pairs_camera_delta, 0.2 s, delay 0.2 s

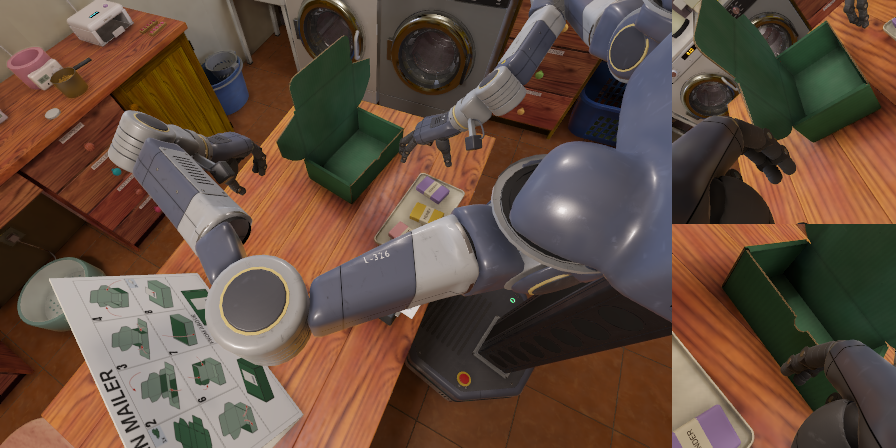R 228 -164 811, 13 48 87, -95 -20 25, 96, tips 15 -9 124, 24 102 125, 6 102 125, -10 40 66, -21 39 59. L -177 -92 656, 8 48 87, -50 78 -38, 41, tips 15 -19 124, 24 -75 125, 6 -75 125, -10 -40 66, -21 -39 60. Base. Camera 1550, -10 -49 -87

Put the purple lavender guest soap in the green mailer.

R: position x=+13 y=+32 z=-2 rotation rx=+1.6 ry=+7.4 rz=+15.3 grip=+1 thumb thumb_x=+0 thumb_y=+1 thumb_z=+0 middle middle_x=+0 middle_y=+0 middle_z=+0 ring ring_x=+0 ring_y=+0 ring_z=+0 little little_x=+0 little_y=+0 little_z=+0 | L: position x=+0 y=+0 z=+0 grip=-1 thumb thumb_x=+0 thumb_y=+0 thumb_z=+0 index index_x=+0 index_y=+0 index_z=+0 middle middle_x=+0 middle_y=+1 middle_z=+0 ring ring_x=+0 ring_y=+0 ring_z=+0 little little_x=+0 little_y=+0 little_z=+0 | base forward=+0 left=+0 turn_left=+0.0
